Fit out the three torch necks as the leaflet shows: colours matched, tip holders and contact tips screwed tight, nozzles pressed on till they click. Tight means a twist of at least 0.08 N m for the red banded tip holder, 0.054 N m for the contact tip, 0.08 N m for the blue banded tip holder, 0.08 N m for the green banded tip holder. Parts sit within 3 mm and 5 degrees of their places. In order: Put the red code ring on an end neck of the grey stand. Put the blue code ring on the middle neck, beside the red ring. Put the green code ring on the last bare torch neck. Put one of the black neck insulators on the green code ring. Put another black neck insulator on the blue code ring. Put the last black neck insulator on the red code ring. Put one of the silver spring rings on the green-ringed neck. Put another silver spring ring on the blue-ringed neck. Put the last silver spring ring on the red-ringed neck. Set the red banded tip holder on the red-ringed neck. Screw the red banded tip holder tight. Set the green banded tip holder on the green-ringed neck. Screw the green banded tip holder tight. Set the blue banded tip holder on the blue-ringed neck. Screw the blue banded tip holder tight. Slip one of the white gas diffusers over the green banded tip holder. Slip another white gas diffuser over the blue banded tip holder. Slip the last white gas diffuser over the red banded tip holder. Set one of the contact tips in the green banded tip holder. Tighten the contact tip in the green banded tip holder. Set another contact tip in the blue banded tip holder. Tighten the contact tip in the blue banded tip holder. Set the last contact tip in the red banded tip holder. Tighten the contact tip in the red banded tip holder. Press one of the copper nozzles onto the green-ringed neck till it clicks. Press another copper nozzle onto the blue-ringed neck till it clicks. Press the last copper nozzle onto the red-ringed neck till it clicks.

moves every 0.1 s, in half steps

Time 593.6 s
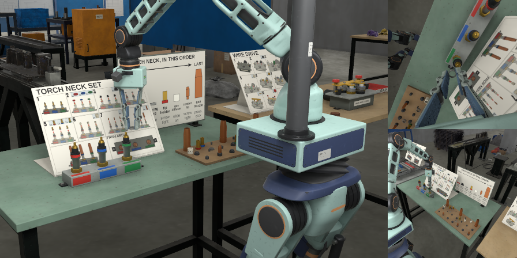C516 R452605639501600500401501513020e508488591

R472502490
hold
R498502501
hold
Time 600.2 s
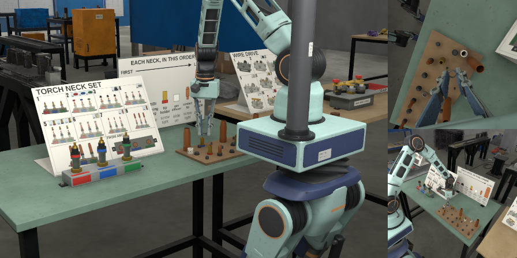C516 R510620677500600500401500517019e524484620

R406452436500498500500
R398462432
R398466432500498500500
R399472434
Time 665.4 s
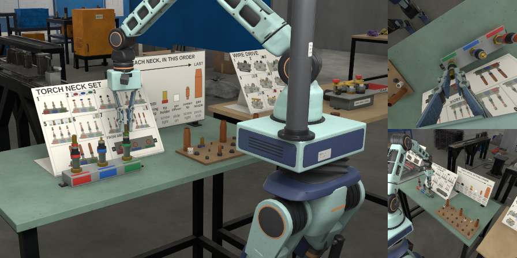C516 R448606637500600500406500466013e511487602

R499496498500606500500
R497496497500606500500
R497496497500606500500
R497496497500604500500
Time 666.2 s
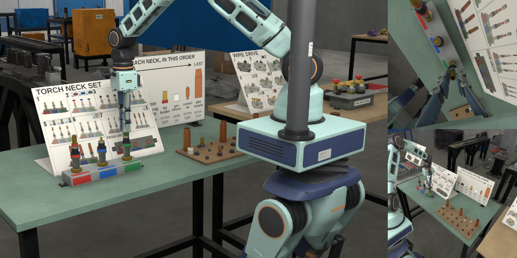C516 R448606637499600500456500590021e506490591

hold
R500502500500492500500
R502502499500456500500
R502500501500418500500
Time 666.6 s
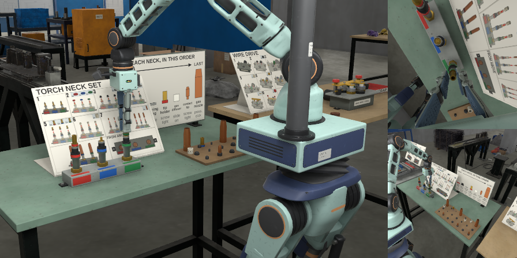C516 R448606637500600500445500583021e507490592

R501500502500402500500
R500500500500400500500
R500500500502400499500
R501500502502398499500
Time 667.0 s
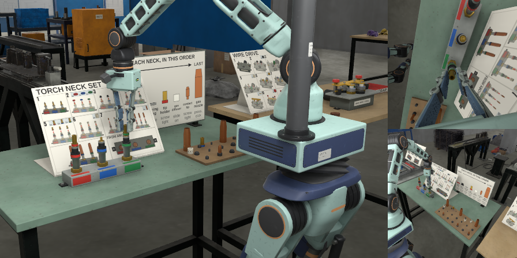C516 R448606637500600500403500523021e510488598

R502500499500398500500
R500500500499398498500
R500500500499398498500
R500502500500396500500
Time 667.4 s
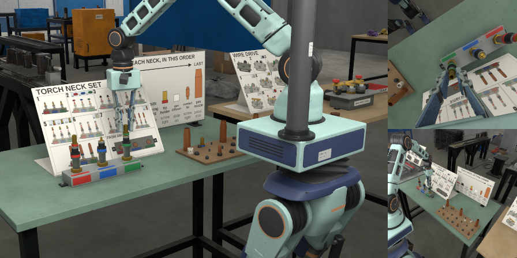C516 R448606637500600500414500449021e512487604

R501500502498398501500
R502500501500398500500
R500500500500398500500
R500500500499398498500
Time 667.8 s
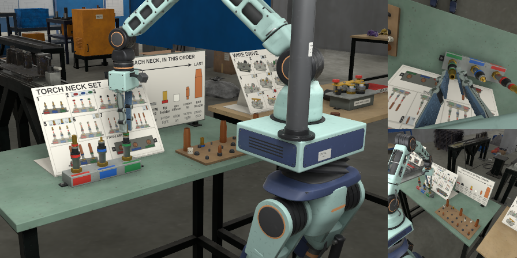C516 R448606637499600500475500403021e515487611

R501500502499400498500e509502522
R500502500500398500500
R502502499500398500500
R502500499500398500500
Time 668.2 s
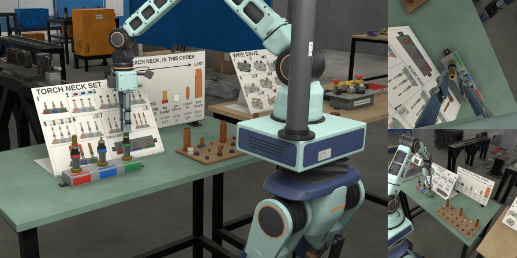C516 R448606637500600500549500413021e517488616

R500500500500398500500
R500500500500400500500
R501500502500400500500
R501500502500400500500
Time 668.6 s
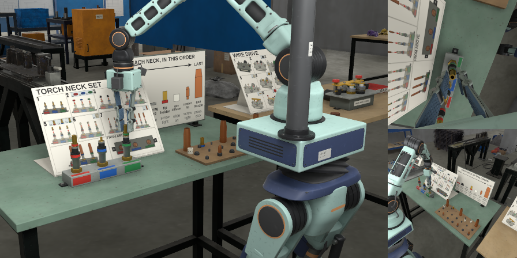C516 R448606637500600500596501471021e520489622

R500502500499398498500
R500502500499398498500
R500500500498398501500
R502500499498398501500
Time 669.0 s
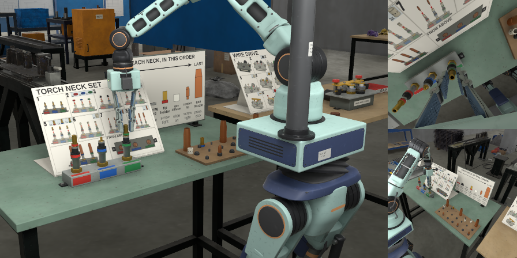C516 R448606637500600500589500546021e522492629

R501500502500398500500
R500502500500404500500
R500500500500440500500
R500500500500478500500
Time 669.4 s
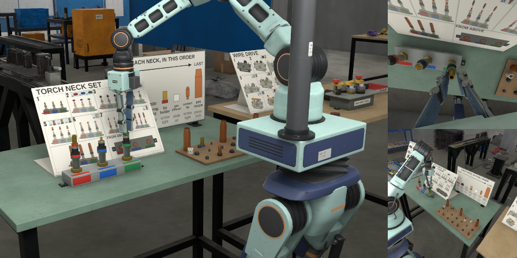C516 R448606637500600500544500590021e524494634

hold
R500500500498502501479
hold
R500500500500500500500
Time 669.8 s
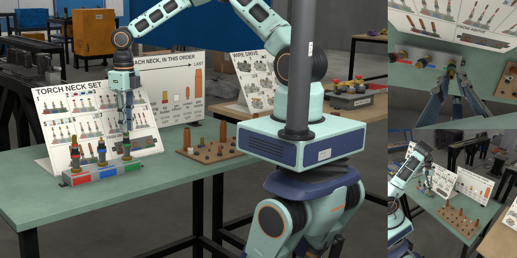C516 R448606637500600499542501591015e524495634

hold
hold
hold
hold
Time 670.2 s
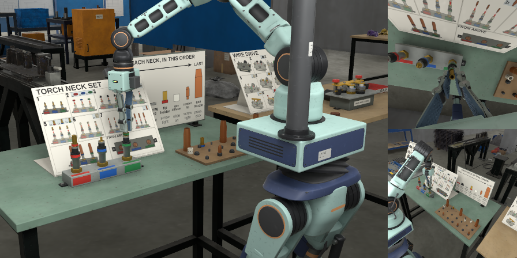C516 R448606637500600500542500591013e524495634

hold
R501500502500546500500
R501500502502592499500
R501500502502612499500
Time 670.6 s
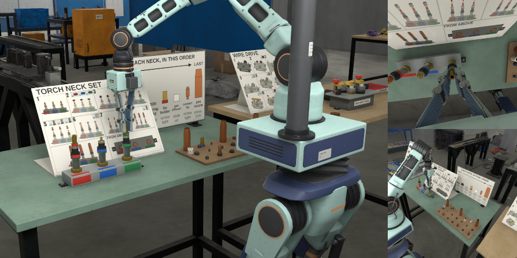C516 R448606637500600500577501564013e523493632

R501500502502612499500
R501500502502608499500
R501500502502608499500
R501500502500610500500
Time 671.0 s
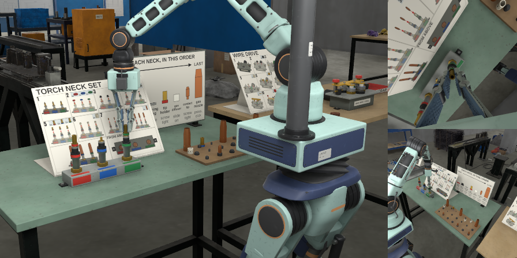C516 R448606637499600500599501487013e521490625

R501500502500612500500
R501500502501610498500
R501498502501610498500
R501498502502608499500
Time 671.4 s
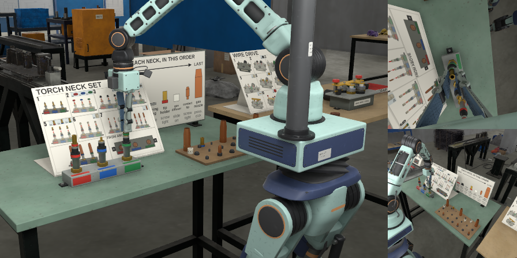C516 R448606637500600500557500418013e518488618

R501498502500608500500
R500498500500608500500
R500498500502610499500
R500498500500610500500
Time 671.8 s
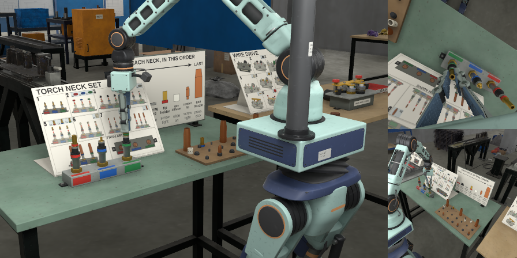C516 R448606637500600500479500402013e515487612

R500498500500608500500
R500498500500608500500
R499498498500610500500
R499498498500610500500
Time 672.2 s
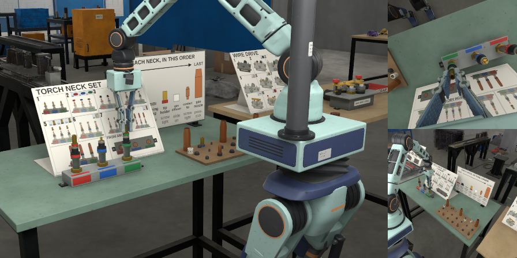C516 R448607637500600500413500450013e512487605

R499498498500608500500
R499498498500608500500
R499498496500608500500
R497496497500612500500
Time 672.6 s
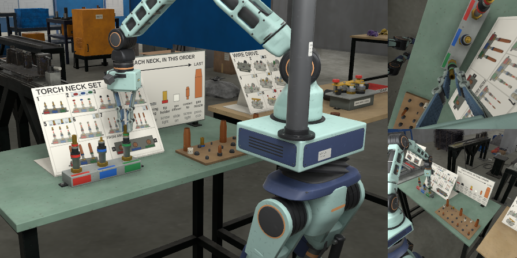C516 R448607637500600500404500530013e509488599

R497496497500610500500
R497496497500608500500e484510461
R497496497500602500510
R497496497500562500508
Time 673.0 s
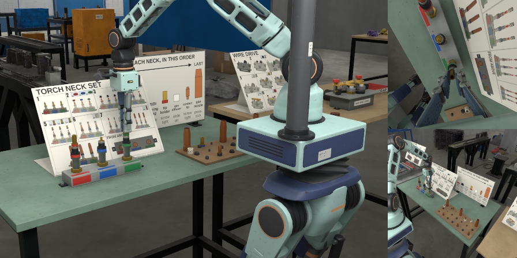C516 R448606637500600500451500587017e506490591

R497496497501522502500
hold
R500502500500492500500
R501502502499456498500
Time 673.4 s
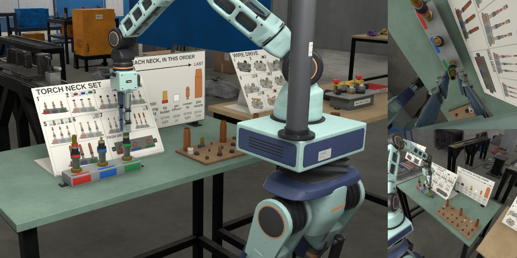C516 R448606637500600500450500586021e506490590

R501502502500418500500
R501500502500400500500
R502498499502396499500
R502500499500398500500
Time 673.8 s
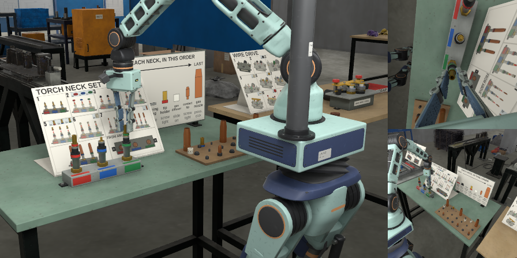C516 R448606637500600500404500530021e508488596

R500500500500398500500
R501500502500398500500
R500500500500398500500
R502502501499400498500
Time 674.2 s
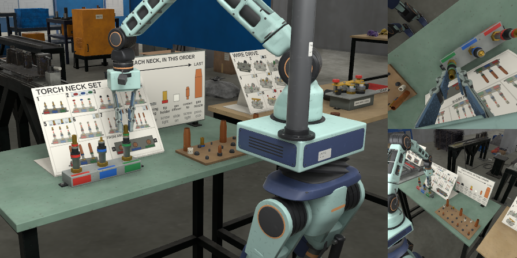C516 R448606637499600500411500455021e511487602

R501502502499398498500
R500500500500398500500
R500500500500398500500
R502500499500400500500
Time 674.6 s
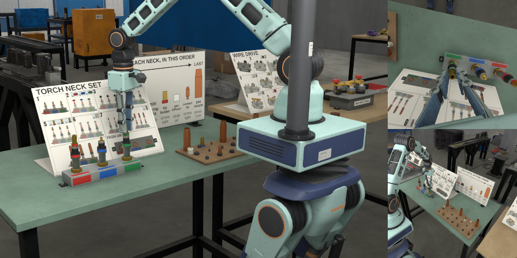C516 R448606637500600500468500405021e514487609

R500500500500398500500
R500500500500400500500
R500500500499396498500
R501502502499398498500
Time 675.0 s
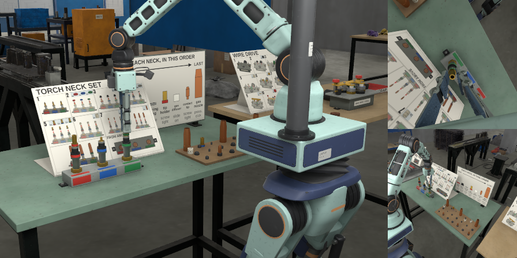C516 R448606637500600500543500410021e517487615

R500502500500398500500
R500500500498400501500
R500498500498398501500
R501500502500398500500
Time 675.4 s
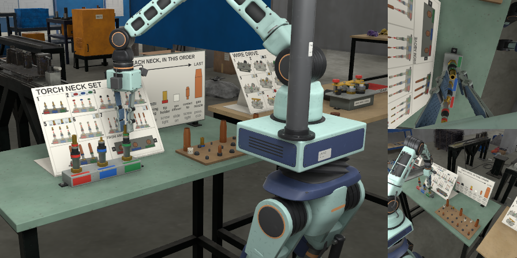C516 R448606637500600500594500465021e519489622

R502502499500396500500
R500502500500398500500
R500500500500398500500
R500500500500400500500
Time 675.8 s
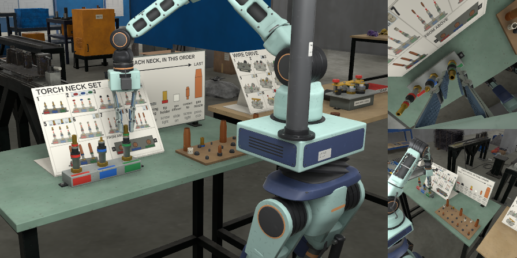C516 R448606637500600500592500540021e522491628

R502500499500396500500
R501500502500398500500
R500502500498404501500
R500502500498440501500
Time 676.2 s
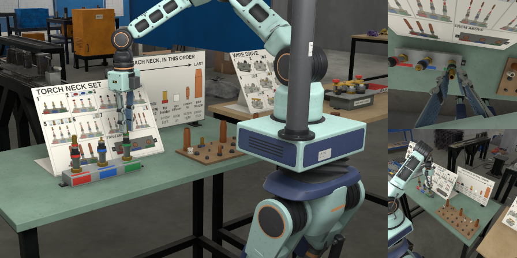C516 R448606637499600500543500590021e524495634

R500500500500480500500
hold
R500500500500500500479
hold
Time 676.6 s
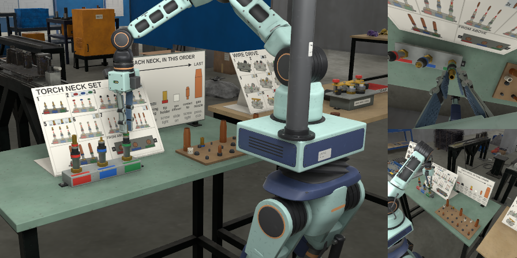C516 R448606637499600500540500592017e525495635

hold
hold
hold
hold
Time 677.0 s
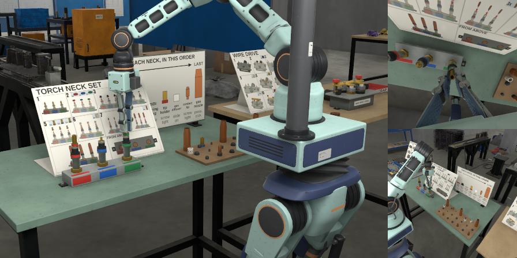C516 R448606637499600500540500592013e525495635

hold
hold
R501500502500546500500
R501500502500592500500
R501500502502608499500
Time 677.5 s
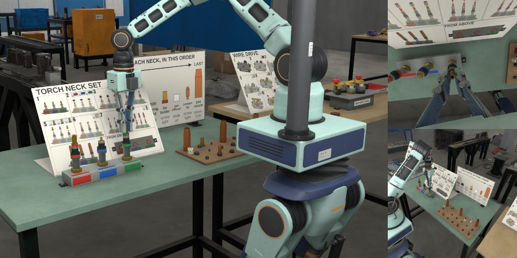C516 R448606637499600500575501566013e524494632

R501500502501608498500
R501500502499608498500
R501498502502610499500
R501498502502608499500
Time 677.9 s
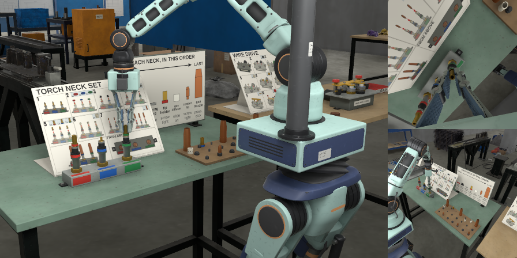C516 R448607637499600500600501491013e521490626

R501498502502610499500
R501498502502608499500
R501498502502610499500
R501498502500608500500
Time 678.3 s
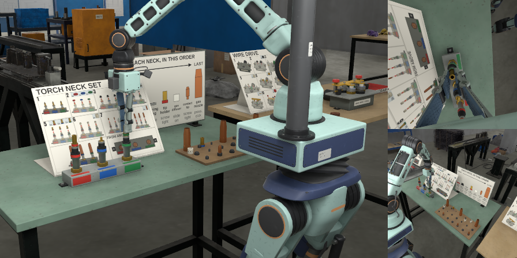C516 R448607637499600500561500421013e518488619

R500498500500608500500
R500498500501606498500
R500498500499608498500
R500498500500608500500
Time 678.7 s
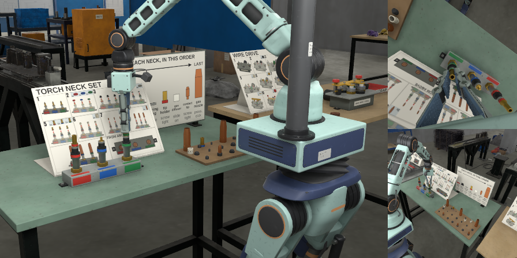C516 R448607637500600500484500401013e515487613

R500498500500608500500
R500498500500608500500
R499498498502608499500
R499496498500610500500
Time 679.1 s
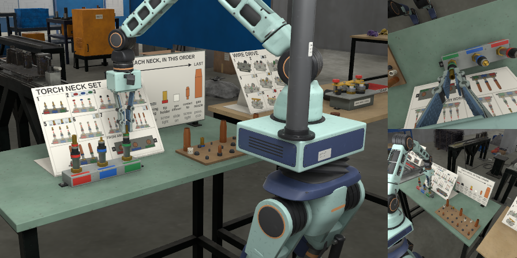C516 R448607637500600500417500445013e512487606

R499496498500598500510e485502465
R499496498500562500509
hold
R501500502502504499500
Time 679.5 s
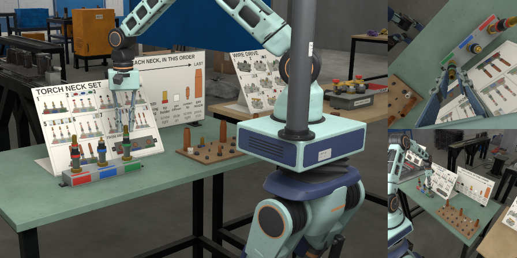C516 R448606637500600500402500480022e511487601

R501502502502494499500
R500502500500458500500
R502502499500422500500
R501500502500406500500
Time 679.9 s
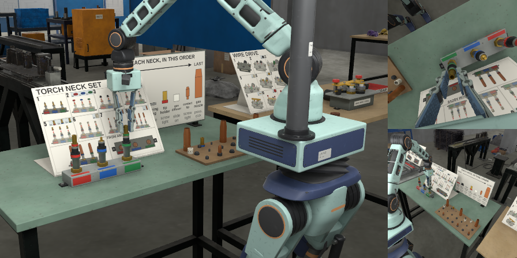C516 R448607637500600500417500444022e512487603

R500500500500402500500
R500500500500404500500
R502500499499404498500
R501500502499402498500
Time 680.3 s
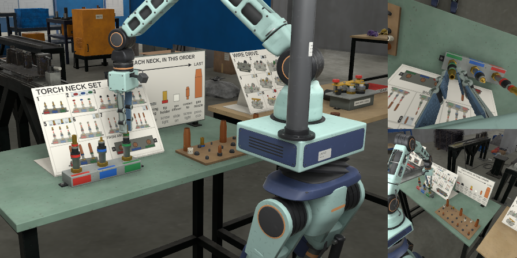C516 R448606637500600500477500403022e514487609

R501500502500404500500
R500500500500404500500
R500500500500404500500
R500502500500404500500
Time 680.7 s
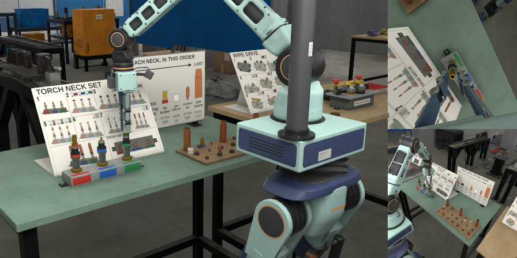C516 R448606637500600500548500412022e517488615

R502502499500410500500
R500500500500444500500
hold
R500500500
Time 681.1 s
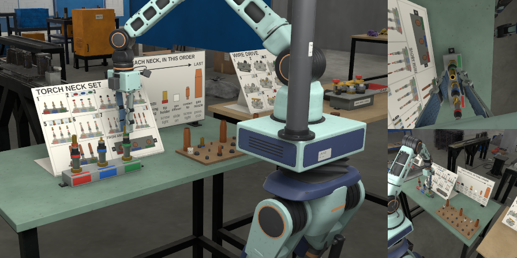C516 R448607637500600501575501433022e518488619

R500500500498500501478
hold
R500500500
hold
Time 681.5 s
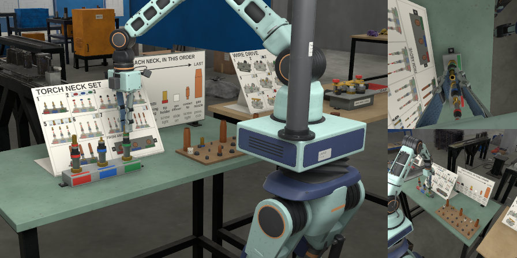C516 R448607637499600500575500433013e518488619

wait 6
R498500499
hold
hold
R498500499500546500500
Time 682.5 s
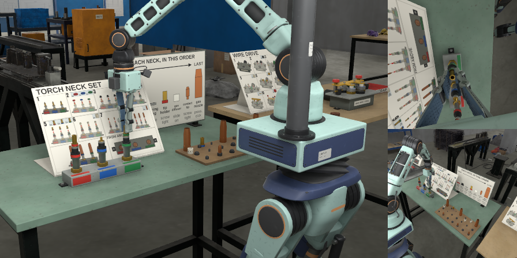C516 R448607637500600500575500433013e518488619

R498500499500590500500
R498500499500606500500
R498500499500610500500
R496500499500608500500
